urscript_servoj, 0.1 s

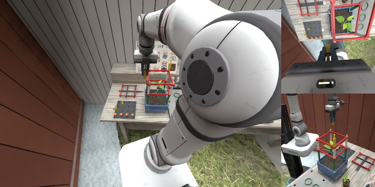R joints 6 -7 109 0 79 14, 412 -34 417, -1 1 -100, -33 -94 0, 14. Torso joints 465. Base. Head -18 48. Camera -1 126 735, 64 -21 -74, -31 -95 0
servoj([0.1007, -0.1306, 1.9001, 0.0072, 1.3814, 0.2371])
rq_move(223)
set_torso([0.465])
set_base([0.000, 0.000, 0.0000])
set_head([-0.3130, 0.8366])

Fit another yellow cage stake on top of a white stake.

servoj([0.2440, -0.1513, 1.8718, -0.0034, 1.4319, 0.0927])
rq_move(255)
set_head([-0.3106, 0.8374])
